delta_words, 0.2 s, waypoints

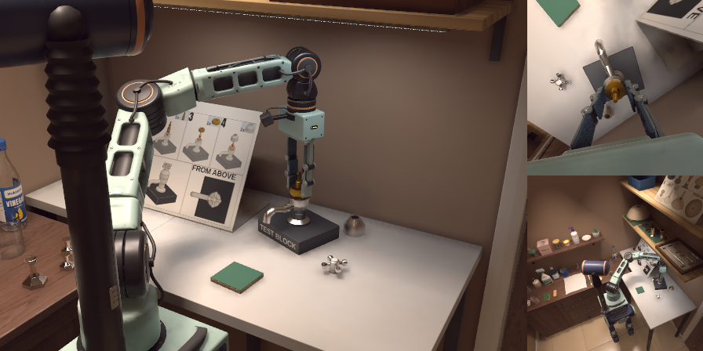R 84 555 1249, 0 100 0, -54 0 84, 42. Base. Camera 689, 0 39 92, 100 0 0

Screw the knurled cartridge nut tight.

R away 1 tipaway 0 open 11 B500500500
